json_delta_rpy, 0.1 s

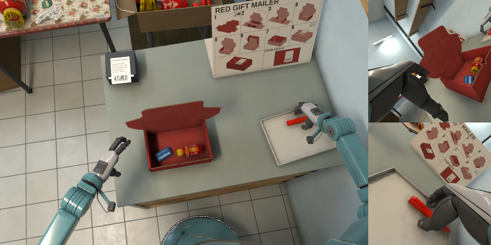R 516 -468 824, 0 0 -100, 100 9 0, 45, tips 15 16 125, 21 77 126, 4 76 126. L 466 222 937, 28 -32 -91, -81 42 -40, 96, tips 15 12 123, 22 -106 124, 4 -106 125. Base. Camera 235 53 1952, 30 -6 -95, -18 -98 0

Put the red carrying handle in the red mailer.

{"right": {"position": {"x": 0.0, "y": -0.1, "z": -0.3}, "grip": 0.38, "thumb": {"thumb_x": 0.0, "thumb_y": 1.1, "thumb_z": 0.0}, "index": {"index_x": 0.0, "index_y": -2.5, "index_z": 0.0}, "middle": {"middle_x": 0.0, "middle_y": -1.6, "middle_z": 0.0}}}
